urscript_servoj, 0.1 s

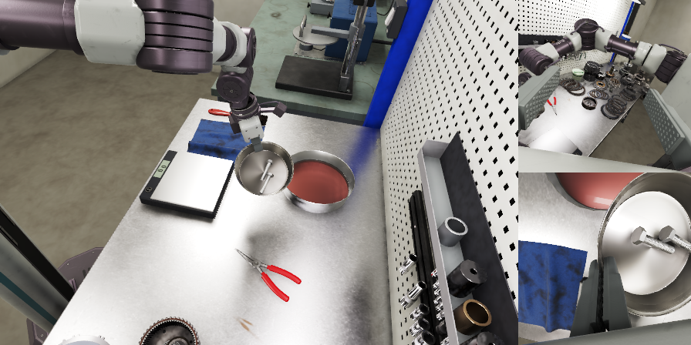R joints 90 36 -118 85 -55 -12 -20, 602 -279 150, 27 -8 -96, -34 -94 -2, 2. L joints 59 46 -26 121 -50 40 -89, 397 43 587, -21 -98 -7, -98 20 7, 104. Torso joints 942. Camera 246 -793 726, 39 56 -73, 84 -53 5
servoj([1.5731, 0.6232, -2.0609, 1.4833, -0.9625, -0.2174, -0.3574]) # right
rq_move(250) # right
servoj([1.0274, 0.8076, -0.4459, 2.1099, -0.8737, 0.6927, -1.5601]) # left
rq_move(0) # left
set_torso([0.942])

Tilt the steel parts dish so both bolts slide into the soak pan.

servoj([1.5594, 0.6143, -2.0059, 1.3119, -0.8516, -0.1357, -0.4198]) # right
rq_move(255) # right
servoj([1.0362, 0.8062, -0.4432, 2.1086, -0.8744, 0.6945, -1.5506]) # left
set_torso([0.938])
